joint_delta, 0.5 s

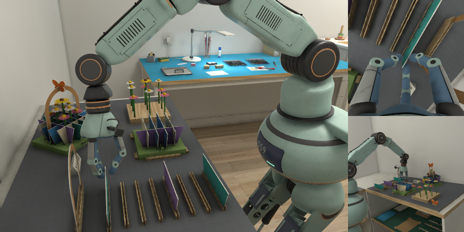R joints -2 44 78 19 51 -10, 584 85 68, 0 26 -97, 100 -1 0, 18, tips 0 -17 147, 15 8 147, -14 9 146. Torso joints 277. Base. Camera 558 696 486, -22 -88 -41, -97 24 0

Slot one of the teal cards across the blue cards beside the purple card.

R500500500500500500483t500509500i491495500m508496500 B500500500
